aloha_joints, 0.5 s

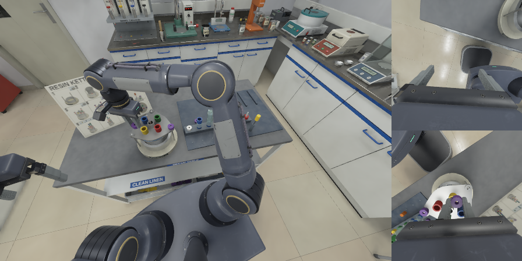R joints -31 45 20 68 -28 85 -91, 448 87 222, 0 -1 -100, 57 82 -1, 26. L joints -22 -19 -20 106 -26 93 2, 271 340 286, 0 0 -100, 0 -100 0, 110. Torso joints 485. Base. Head -22 55. Camera 39 -26 658, 53 -22 -82, -37 -93 0
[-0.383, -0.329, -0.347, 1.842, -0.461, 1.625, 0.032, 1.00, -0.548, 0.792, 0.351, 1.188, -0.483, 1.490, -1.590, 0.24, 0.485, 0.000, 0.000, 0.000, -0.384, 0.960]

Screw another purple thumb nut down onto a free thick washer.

[-0.383, -0.330, -0.346, 1.842, -0.461, 1.626, 0.033, 1.00, -0.538, 0.907, 0.464, 1.106, -0.585, 1.507, -2.122, 0.00, 0.485, 0.000, 0.000, 0.000, -0.384, 0.960]
